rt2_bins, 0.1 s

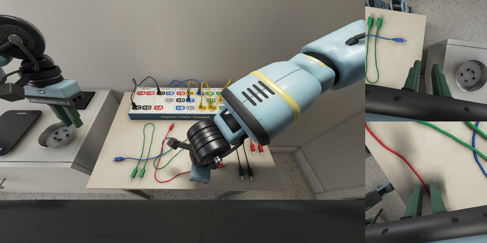R 324 -51 818, 1 0 -100, 99 -17 1, 16. L 417 322 961, -29 3 -96, 11 99 0, 22. Base. Head 0 54. Camera 200 0 1265, 59 0 -81, 0 -100 0

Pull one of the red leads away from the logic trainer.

0 128 128 128 128 128 128 204 128 128 128 128 128 128 205 128 128 128 128 128
